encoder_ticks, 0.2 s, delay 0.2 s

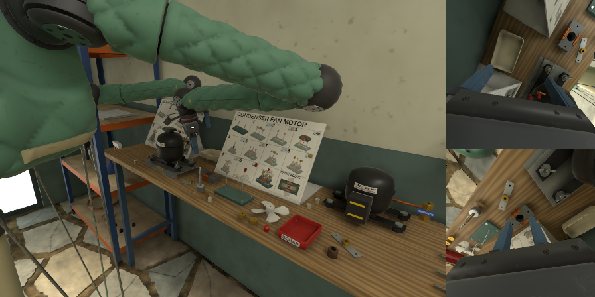R joints 67 46 -93 128 -122 90 -52, 562 -143 137, 11 -10 -99, 69 72 0, 36. L joints 61 26 -71 97 -110 85 -25, 760 -43 176, -1 -23 -97, -100 0 0, 109. Torso joints 822. Base. Camera -228 -720 459, 83 47 -31, 49 -87 0
2808,2575,988,3504,655,3068,1453,36,2737,2341,1236,3156,793,3017,1769,109,822,0,0,2048

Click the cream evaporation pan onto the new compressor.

2784,2621,1044,3500,733,3038,1569,39,2729,2292,1185,3075,763,2994,1670,109,822,0,0,2048
